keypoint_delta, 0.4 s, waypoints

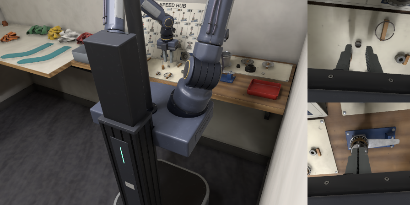R 259 531 1125, 0 100 1, 86 0 -51, 2. L 28 611 1248, 1 100 0, 86 0 -51, 27. Base. Camera 1501, -5 58 81, 100 9 0

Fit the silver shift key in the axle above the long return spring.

R499500500490500505511500493 L500500500 B500500500
